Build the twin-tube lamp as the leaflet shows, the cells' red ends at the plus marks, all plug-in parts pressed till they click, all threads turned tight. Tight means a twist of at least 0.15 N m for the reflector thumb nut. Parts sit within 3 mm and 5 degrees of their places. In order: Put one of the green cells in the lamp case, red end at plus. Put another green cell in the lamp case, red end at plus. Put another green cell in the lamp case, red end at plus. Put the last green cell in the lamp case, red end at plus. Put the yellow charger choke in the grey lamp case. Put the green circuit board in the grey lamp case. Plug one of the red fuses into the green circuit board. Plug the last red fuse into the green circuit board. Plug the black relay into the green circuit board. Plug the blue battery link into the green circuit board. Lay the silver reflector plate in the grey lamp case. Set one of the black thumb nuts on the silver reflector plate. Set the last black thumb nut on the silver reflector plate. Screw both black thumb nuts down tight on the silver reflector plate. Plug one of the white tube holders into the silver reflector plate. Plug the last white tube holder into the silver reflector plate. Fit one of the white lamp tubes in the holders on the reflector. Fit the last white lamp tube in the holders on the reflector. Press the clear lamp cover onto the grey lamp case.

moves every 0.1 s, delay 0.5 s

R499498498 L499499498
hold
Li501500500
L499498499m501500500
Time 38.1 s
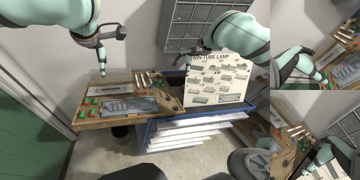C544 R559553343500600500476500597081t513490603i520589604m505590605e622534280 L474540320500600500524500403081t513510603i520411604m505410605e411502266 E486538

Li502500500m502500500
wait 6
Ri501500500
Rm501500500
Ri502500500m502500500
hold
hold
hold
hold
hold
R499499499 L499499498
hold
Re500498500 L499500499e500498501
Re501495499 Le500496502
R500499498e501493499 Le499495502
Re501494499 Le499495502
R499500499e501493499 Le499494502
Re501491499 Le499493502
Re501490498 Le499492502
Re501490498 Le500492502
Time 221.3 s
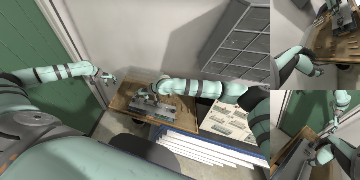C553 R514618320500600500406500534037t512515605i520564606m506565605e600556281 L463620352500600500408500461037t513486605i520436605m506436605e388557298 E518552

R517499493500467500500 L537497472500518500500
R517499493500468500500 L537497472499518500500
R516499493500468499500 L536498473499517500500
R517499493500468499500 L529500479500512499500
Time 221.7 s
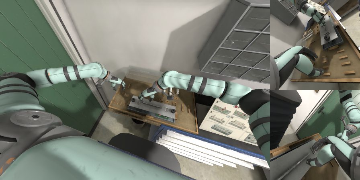C553 R522618318499600500401499486037t512515605i520564606m506565605e601561280 L479620340500600500401500487037t513486605i520436605m506436605e394562303 E518552

R517499493499467500500 L519502486500507499500
R516498493499467499500 L509502492500503500500
R516499493500468499500 L502502496500501500500
R517499493500468499500
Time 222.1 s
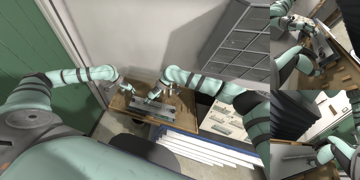C553 R529618316499600501419500441037t512515605i520564606m506565605e597562282 L495619329499600500401499514037t513486605i520436605m506436605e404568311 E518552

R517499493500467499500
R517499493500467500500
R517499494500468500500
R517499494500468499500
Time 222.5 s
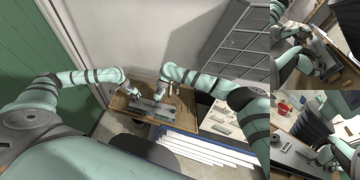C553 R536618313499600500457500410037t512515605i520564606m506565605e593560284 L500621325500600500402500521037t513486605i520436605m506436605e408571312 E518552

R517499493500467499500
R517499493501467499500e502490501
R517499493501468499500e503487501
R517498493500468499500e506485499
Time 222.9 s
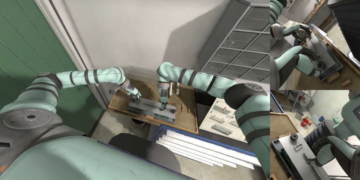C553 R544618311498600500505500400037t512515605i520564606m506565605e591558286 L500621325500600500402500521037t513486605i520436605m506436605e408571312 E518552

R518498493500469500500e508485498
R518500493499469500500e510492496
R518501493500470499500e511495495
R515504494500476499500e512499494
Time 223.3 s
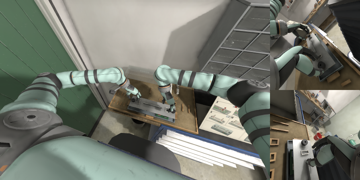C553 R551618309499600501552501415037t512515605i520564606m506565605e592554286 L500621325500600500402500521037t513486605i520436605m506436605e408571312 E518552

R511506495500484500500
R507506497500492500500
R502503498500497500500
hold
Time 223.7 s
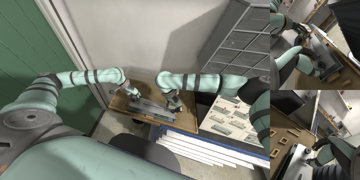C553 R559618306500600500586500449037t512515605i520564606m506565605e597550284 L500621325500600500402500520037t513486605i520436605m506436605e408571312 E518552

R500499499
hold
hold
R500505498t501503500i500497500m500497500 L500504499t500497500i500503500m500503500
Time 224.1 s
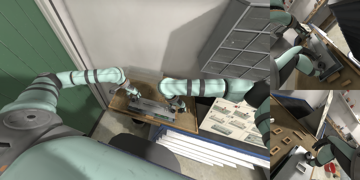C553 R561621305500600500593500463037t512515605i520564606m506565605e599552282 L500621325500600500402500520037t513486605i520436605m506436605e408571313 E518552

R499510499t501504499i500497499m500498499 L499509499t500495500i500502500m500502500
R500508499t501509499i500495499m500496499 L500509499t500488498i500505499m500505499
R500505499t500502500i500498500m500499500 L500505499t500497500i500502500m500502500
R500502499t500505500i500497500m500498500 Lt500502500i500501500
Rt500497501i500502501m500500501 L501499498i500499500m500499500
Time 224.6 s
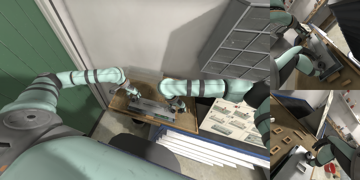C553 R561621305500600500593500463037t512515605i520564606m506564605e599553282 L500621325500600500402500520037t513486605i520436605m506436605e408571312 E518552

Rt500497500i500502500 L501499498i500499500m500499500
hold
Rt500503500i500496500m500497500 Lt500497500i500502500m500502500
Rt500505500i500495500m500494500 Lt500495500i500504500m500505500
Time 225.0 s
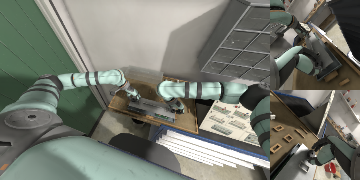C553 R561625305500600500593500463027t513520604i520559605m506561605e599556282 L499625325500600500402500520026t513479604i520440605m506440605e408573312 E518552

Ri500495500 Lt500495500i500504500
Rt500504500i500494500m500494500 Lt500495500i500504500m500505500
Rt500504500i500499500m500494500 Lt500498500i500504500m500505500
Rt499500500i500498500m500499500 Lt500501500i500504500m500505500
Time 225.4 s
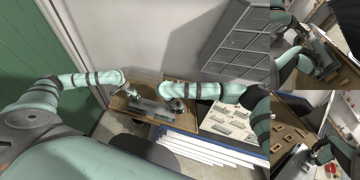C553 R561625305500600500593500463030t513518604i520561605m506561606e599556282 L499625325500600500402500520031t513482605i520439605m506439605e408573312 E518552

Rt500506498i499496498m500497498 Li500504500m499500500
Rt501512496i499493498m499494497 Lt500496499i500501500m500501499
Rt501511497i499494498m500495497 Lt501488497i499502499m500504498
Rt501511497i499494499m500494498 Lt501485496i499504498m500506498
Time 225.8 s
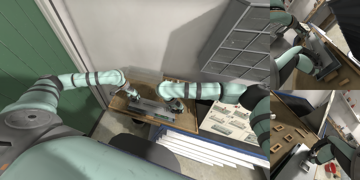C553 R561625305500600500593500463020t513523605i520556606m506555606e599556282 L499625325500600500402500520021t513478605i520444605m506445605e408573312 E518552

Rt501511497i499493498 Lt501487497
Rt501512497
Ri499492498 Li499505499
Rm499493497
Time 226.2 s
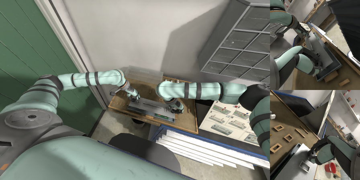C553 R561625305500600500593500463018t513524604i520555605m505554605e598556282 L499625325500600500402500520019t513478604i520446605m506446605e408573312 E518552

Rt501513496
Lt502487497m499506498
Lt502487496i500506498
Rt502514496
Ri499491498 L501498499
hold
Ri499491497m500493497
Rt502515495 Lt502486496
